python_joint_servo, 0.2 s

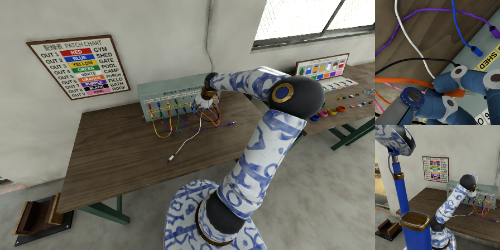R joints 63 32 61 106 -34 39 2, 569 -111 160, 38 5 -93, 91 15 38, 14, tips 0 28 100, 8 0 129, -8 0 129. Torso joints 484. Base. Camera 15 128 706, 63 -19 -75, -29 -96 0
arm.servo_j([1.104, 0.567, 1.071, 1.841, -0.589, 0.688, 0.039])
arm.gripper.move(0.014)
arm.move_thumb(0.000, 0.028, 0.100)
arm.move_index(0.008, 0.000, 0.129)
arm.move_middle(-0.008, 0.000, 0.129)
torso.move(0.484)
base.move(0.000, 0.000, 0.000)

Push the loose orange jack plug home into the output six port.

arm.servo_j([0.946, 0.633, 0.954, 1.749, -0.680, 0.680, 0.196])
arm.gripper.move(0.000)
arm.move_index(-0.005, -0.001, 0.121)
arm.move_middle(0.004, -0.002, 0.121)
